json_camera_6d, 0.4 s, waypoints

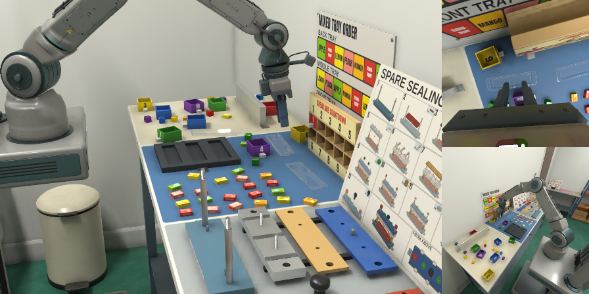R 160 -70 1508, 17 91 38, 10 37 -92, 27. Base. Camera 558, -3 -93 -36
{"arm": {"position": [0.160, -0.070, 1.508], "rotation": [0.981, -0.195, 0.023, 0.095, 0.370, -0.924], "gripper": 0.027}, "base": [0.000, 0.000, 0.000]}

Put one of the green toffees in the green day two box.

{"arm": {"position": [0.075, -0.080, 1.586], "rotation": [0.970, 0.051, -0.236, -0.239, 0.358, -0.903], "gripper": 0.027}, "base": [0.000, 0.000, 0.000]}
